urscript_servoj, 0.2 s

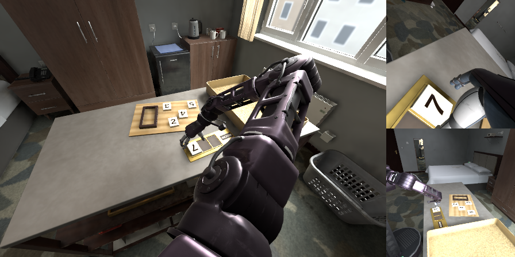R joints 39 107 -81 104 -32 37 82, 280 -431 870, 3 -3 -100, 61 79 -1, 81, tips 13 -11 103, 20 89 104, 5 90 105, -9 34 56, -18 33 50. Torso joints 657. Base. Head -61 46. Camera 88 -75 1380, 33 -61 -72, -88 -48 0
servoj([0.6872, 1.8748, -1.4105, 1.8182, -0.5573, 0.6409, 1.4366])
rq_move(0)
set_thumb([0.013, -0.011, 0.103])
set_index([0.020, 0.089, 0.104])
set_middle([0.005, 0.090, 0.105])
set_ring([-0.009, 0.034, 0.056])
set_little([-0.018, 0.033, 0.050])
set_torso([0.657])
set_base([0.000, 0.000, 0.0000])
set_head([-1.0734, 0.7971])

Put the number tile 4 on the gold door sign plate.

servoj([0.6697, 1.9400, -1.3861, 1.8815, -0.5339, 0.3928, 1.5674])
set_thumb([0.013, -0.012, 0.103])
set_ring([-0.009, 0.034, 0.055])
set_base([0.000, 0.000, 0.0001])
